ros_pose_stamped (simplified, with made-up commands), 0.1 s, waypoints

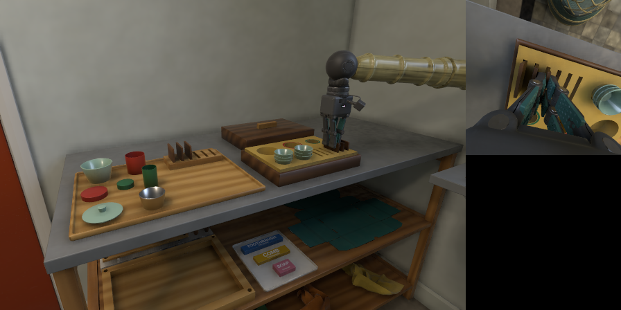R 424 -526 77, 0 0 -100, 64 77 0, 5. Camera 380 364 349, 38 -86 -36, -92 -40 -1
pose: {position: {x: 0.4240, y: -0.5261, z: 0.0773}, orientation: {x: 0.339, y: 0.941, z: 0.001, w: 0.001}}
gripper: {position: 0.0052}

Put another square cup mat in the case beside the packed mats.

pose: {position: {x: 0.4240, y: -0.5264, z: 0.0766}, orientation: {x: 0.335, y: 0.942, z: -0.001, w: 0.003}}
gripper: {position: 0.0130}
